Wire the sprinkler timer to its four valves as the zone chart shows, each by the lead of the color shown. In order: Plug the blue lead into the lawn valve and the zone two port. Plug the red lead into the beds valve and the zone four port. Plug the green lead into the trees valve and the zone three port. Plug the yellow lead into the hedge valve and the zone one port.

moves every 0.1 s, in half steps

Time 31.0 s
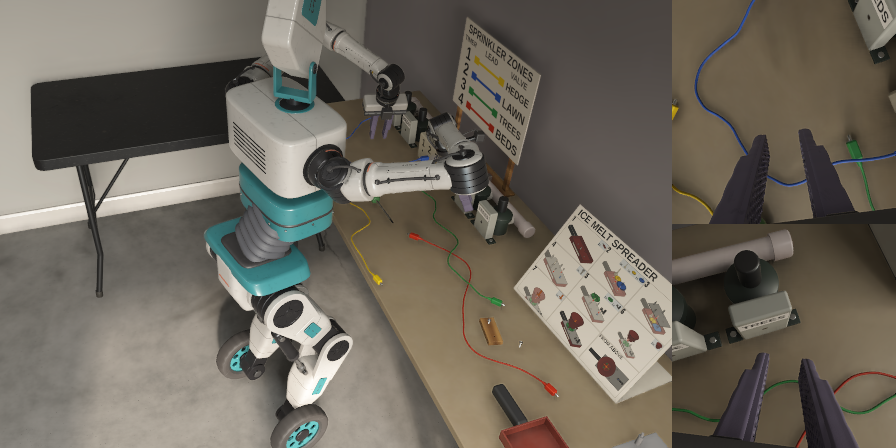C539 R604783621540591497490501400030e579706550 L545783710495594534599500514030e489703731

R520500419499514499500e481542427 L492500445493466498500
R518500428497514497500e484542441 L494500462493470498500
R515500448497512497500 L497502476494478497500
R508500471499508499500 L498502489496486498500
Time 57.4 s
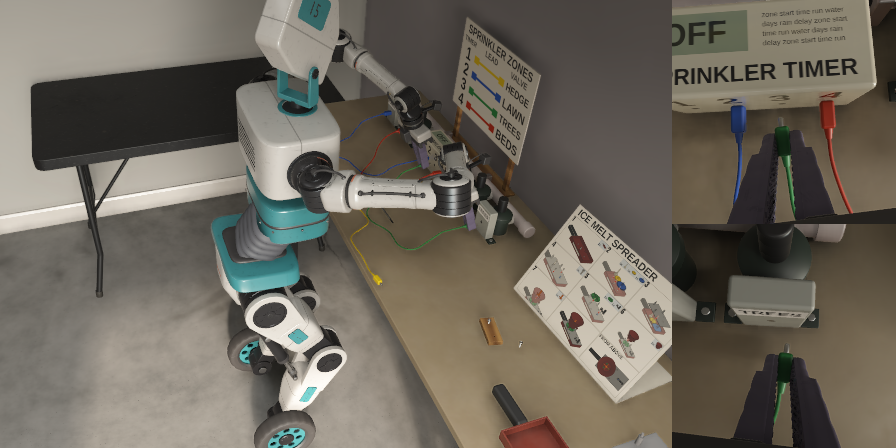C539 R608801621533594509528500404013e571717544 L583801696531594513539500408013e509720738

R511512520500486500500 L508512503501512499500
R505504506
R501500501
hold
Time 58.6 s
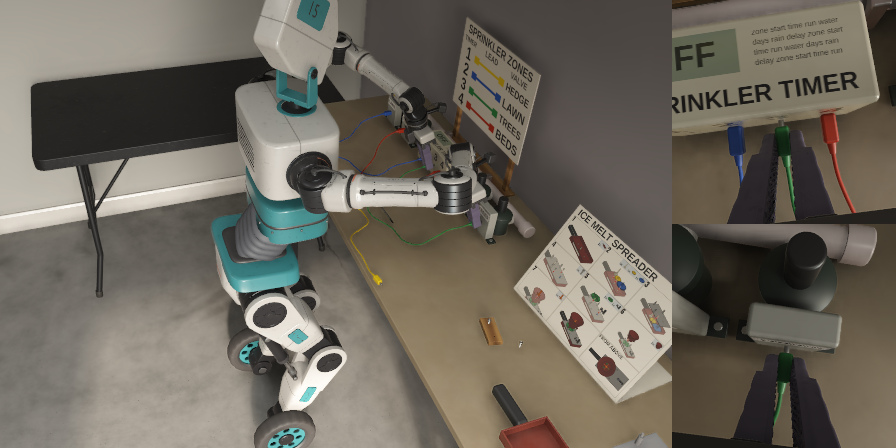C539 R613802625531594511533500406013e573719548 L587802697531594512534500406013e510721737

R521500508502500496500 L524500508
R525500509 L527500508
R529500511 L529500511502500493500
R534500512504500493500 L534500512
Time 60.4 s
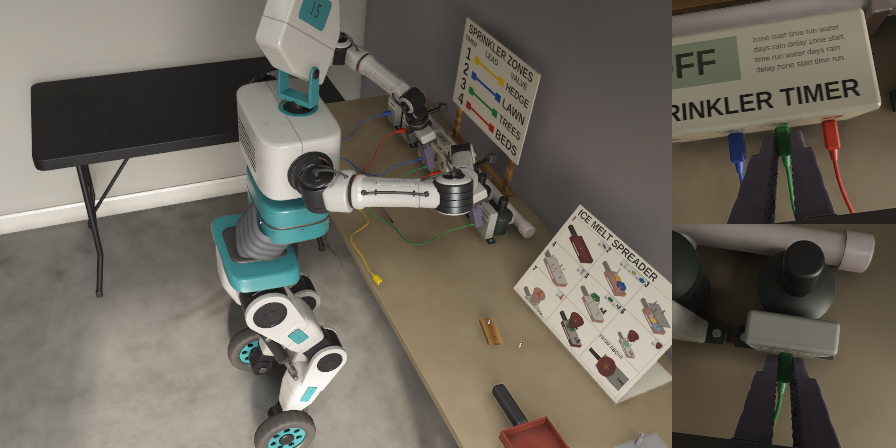C539 R614802626533594512533500406013e573719548 L588802698533594512534500406013e510721737

hold
R500500500499500501512 L499498499500500500512
R500500500499500501517 L500498500500500500517
hold
hold
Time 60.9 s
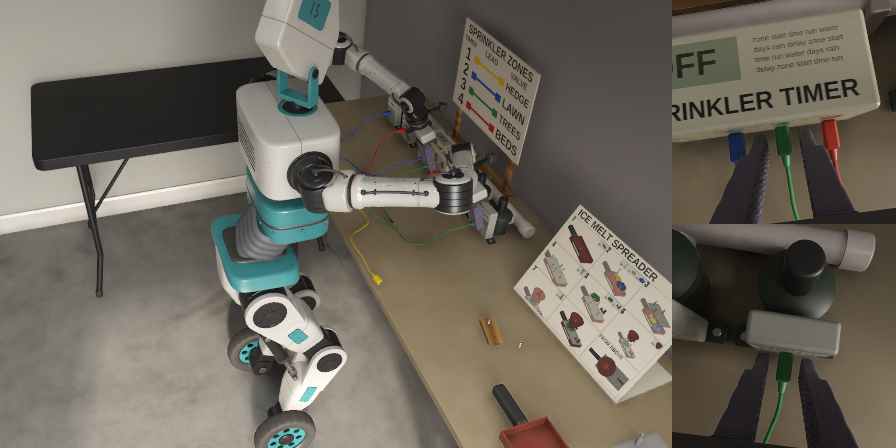C539 R614802626532594511533500406030e573719548 L588802698533594511534500406030e510721737

hold
R501496501 L500500500
R499482499500502500500 L499488501
R494466497501508499500e493476496 L494472500500496500500e497480500
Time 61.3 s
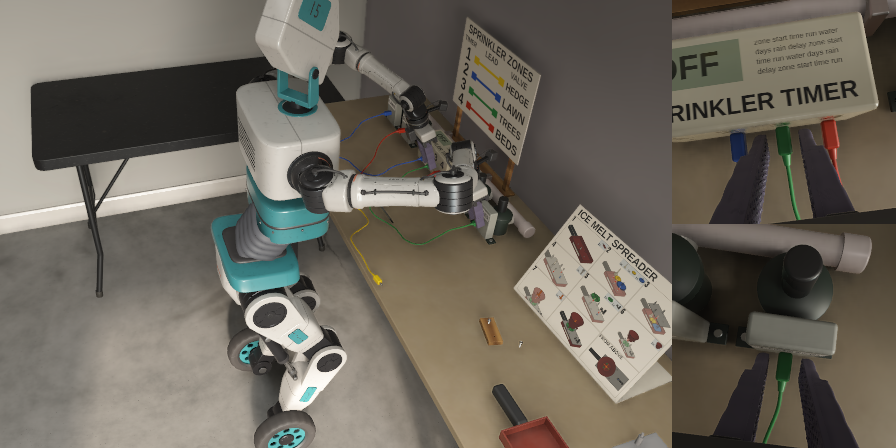C539 R614801626532594511533500406030e573718548 L588801698533594511534500406030e510721737

R485452490502518496500 L477456499500488500500e489468502
R472448482500528494500 L460446501500482500500
R461450470502532493500 L447450514500480500500
R455456463500534494500 L441460525500480503500
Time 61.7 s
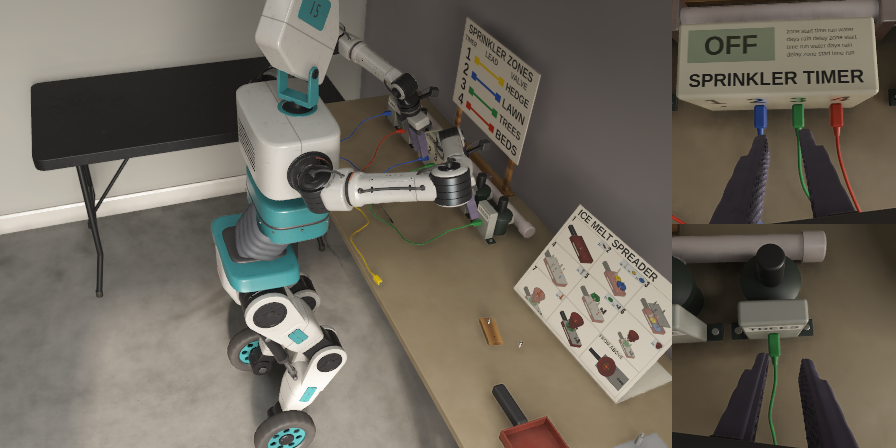C539 R607788620539592505511500401030e570711545 L578789700531594516546500411030e505714740

R453466456500534494500 L442468538500482503500
R458474455500532494500 L446474545500482500500
R467482462499530496500 L452480542500480500500
R477488472499528496500 L459486535501480501500
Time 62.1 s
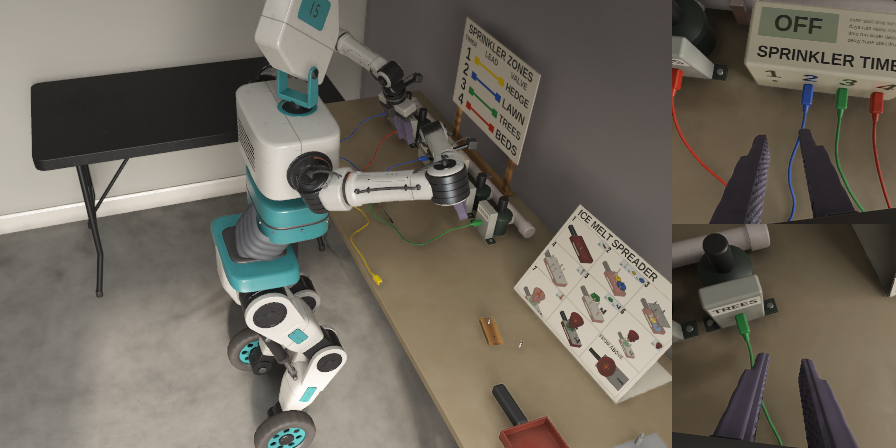C539 R599783612543590496490501401030e568707542 L568784708529594519557499418030e494712746

R485496484497520497500 L472492523500484503500
R492498491499512499500 L485496511500490503500
R497500497499506499500 L496498504500496500500
hold
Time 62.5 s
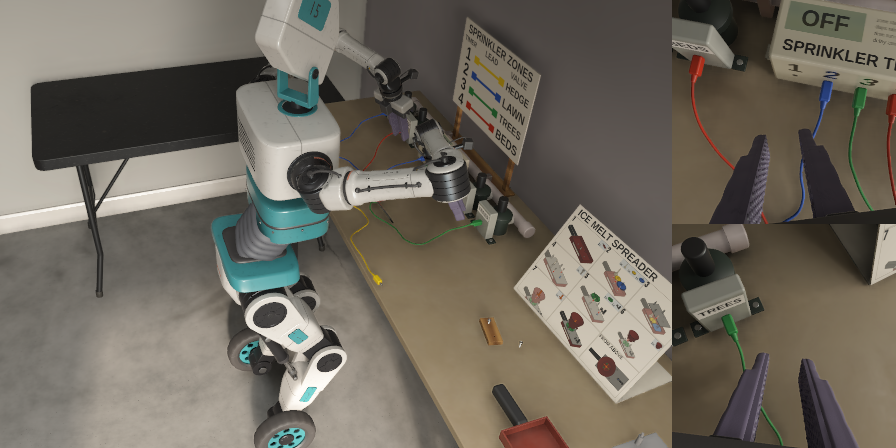C539 R597782610544589490479500402030e568706543 L564783711527594522564500423030e491712747

hold
hold
B499500500
B491500500
B476500500
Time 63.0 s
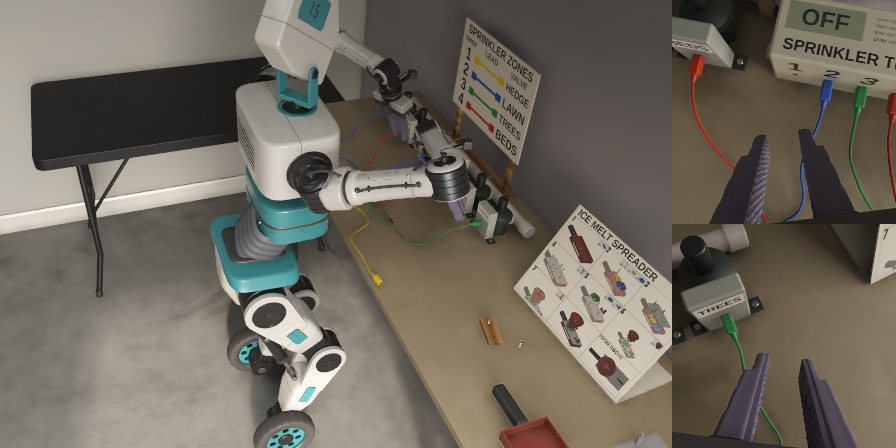C539 R597783610544589490479500402030e566706543 L564783711527594522564500423030e490712747

L496498498 B461500500
B452500500
B449500500
B452500500
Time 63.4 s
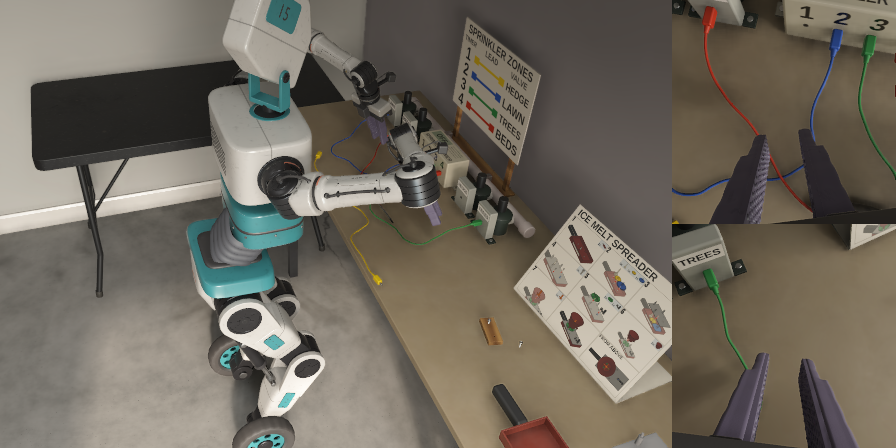C539 R577783603544589490479500402030e548706536 L544783704527594522564500423030e471712740

B462500500
B477500500
B492500500
hold
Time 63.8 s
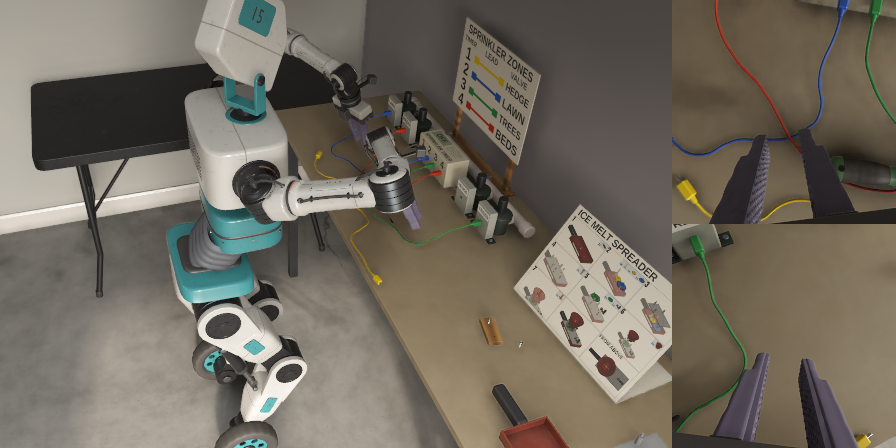C539 R566782599544589491479500402030e537706532 L532783700527594522564500423030e460712736

hold
hold
hold
hold
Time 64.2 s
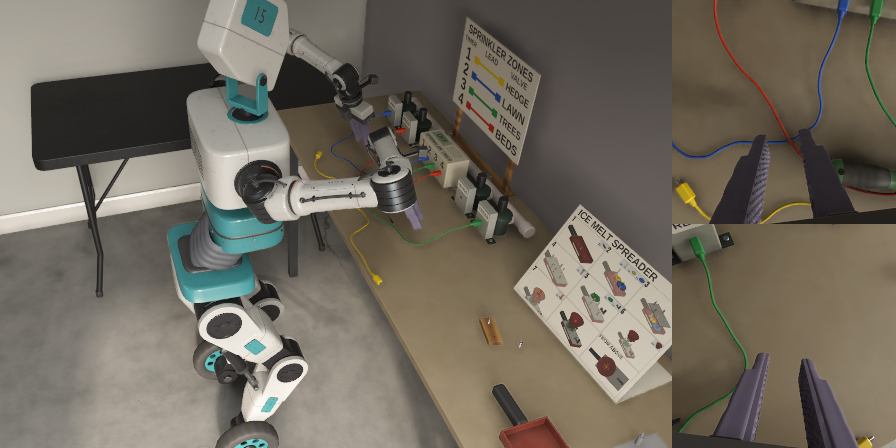C539 R567783599544589490479500402030e537706532 L533783700527594522564500423030e461712737

R497502497499506499500 L493502504500496500500
R492504491500514497500 L484506509500490500500
R481508482499522496500 L470510517500484500500
R473512474497528494500 L455516525500480500500
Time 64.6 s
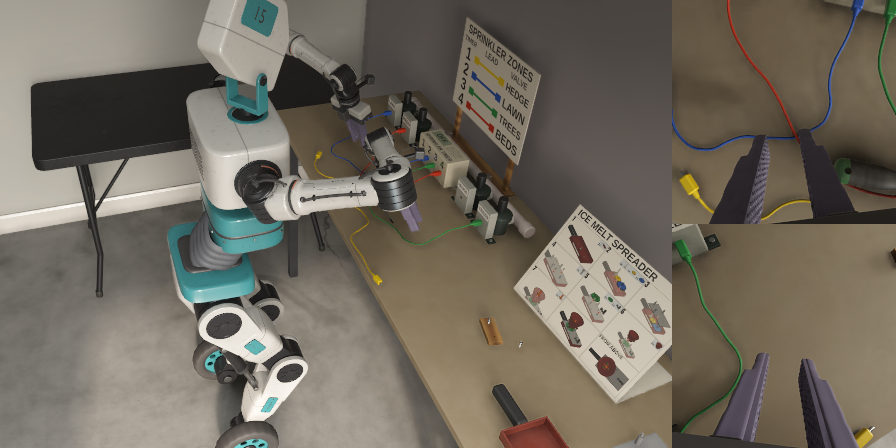C539 R565783598544589487471500404030e538706534 L531784702526594523568500426030e458712738

R460518466497532494500 L445520532500478500500
R453522459497534494500 L441522533501480501500
R449528454497534494500 L439522532501482501500
R446530454496534496500 L439524532499484501500
